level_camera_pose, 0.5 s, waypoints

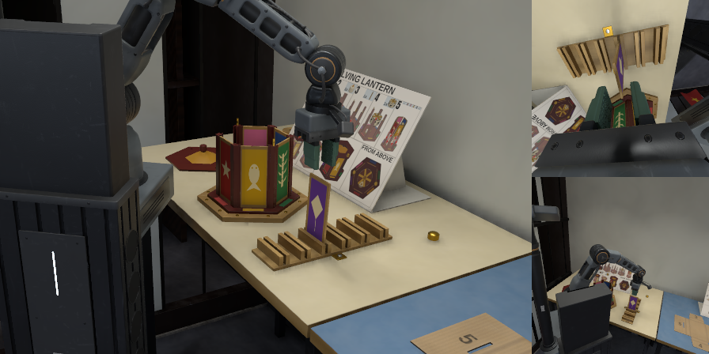R 118 450 1224, 0 100 1, -86 0 -50, 30. Base. Camera 1449, 1 37 93, 100 -2 0
R530612556500600501414500450030 B500500500

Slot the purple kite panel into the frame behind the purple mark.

R529628556501600500413501451030
